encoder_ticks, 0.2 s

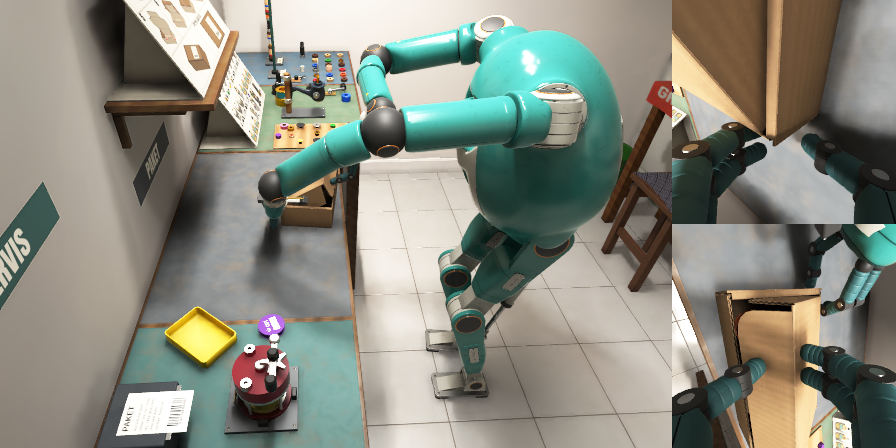R joints 88 29 -75 108 41 -94 97, 499 16 132, 58 -3 -81, 81 -3 58, 29, tips 0 -25 145, 12 22 146, -12 22 146. L joints 104 31 -135 50 16 41 71, 639 67 47, 13 -62 -78, 2 78 -62, 30, tips 0 24 145, 12 -23 147, -12 -23 147. Torso joints 454. Base. Camera 448 1083 838, 2 -77 -63, -100 -3 0
3050,2382,1193,3272,2510,977,3154,29,0,-25,145,12,22,146,-12,22,146,3232,2405,515,2618,2228,2518,2850,30,0,24,145,12,-23,147,-12,-23,147,454,0,0,2048

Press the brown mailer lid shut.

3041,2367,1118,3307,2366,958,3225,26,0,-23,145,12,20,146,-12,20,145,3225,2414,540,2625,2193,2513,2862,30,0,24,145,12,-22,147,-12,-23,147,454,0,0,2048
